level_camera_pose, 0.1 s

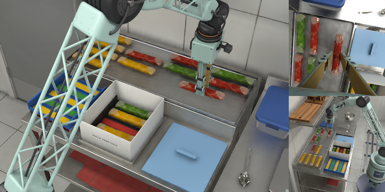R 226 1041 1146, 1 100 1, -45 1 -89, 35. Base. Camera 1209, 0 69 72, 100 0 0
R556760537501600501455501411035 B500500500

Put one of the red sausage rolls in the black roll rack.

R543760533500600500454500411034
